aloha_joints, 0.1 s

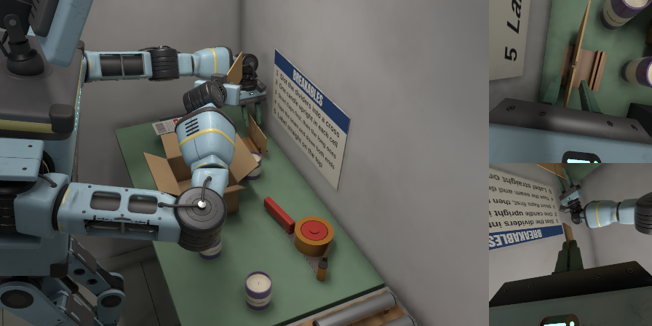R joints 92 15 -73 104 -132 42 -146, 492 156 1178, 43 84 -34, -89 46 0, 2. L joints 86 25 -55 11 -99 81 -101, 621 409 880, 7 -34 -94, -99 -15 -1, 35. Torso joints 490. Base. Camera 306 -920 1794, 16 76 -63, 98 -21 1
[1.492, 0.441, -0.957, 0.197, -1.725, 1.416, -1.766, 0.32, 1.601, 0.269, -1.280, 1.812, -2.296, 0.728, -2.551, 0.02, 0.490, 0.000, 0.000, 0.000]

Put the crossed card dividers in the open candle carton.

[1.495, 0.436, -0.957, 0.189, -1.725, 1.415, -1.768, 0.00, 1.601, 0.269, -1.280, 1.812, -2.296, 0.728, -2.551, 0.00, 0.490, 0.000, 0.000, 0.000]
